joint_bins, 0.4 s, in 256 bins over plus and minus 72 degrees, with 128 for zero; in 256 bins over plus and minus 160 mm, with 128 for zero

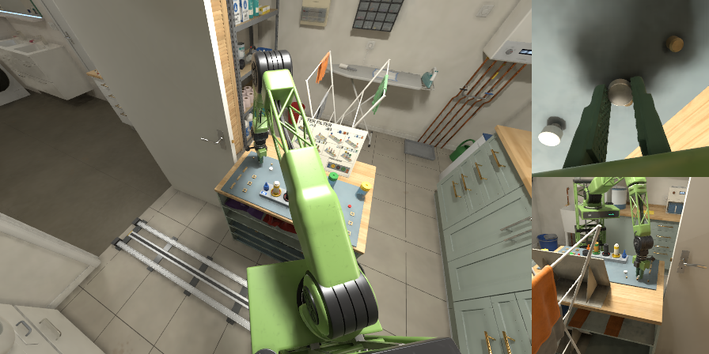R joints -7 62 95 0 23 82, 907 97 859, 0 0 -100, 97 26 0, 23. Torso joints 842. Base. Head -8 50. Camera 16 184 1759, 64 -9 -77, -14 -99 0

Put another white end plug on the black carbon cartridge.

128 128 128 128 128 128 0 128 128 128 128 128 128
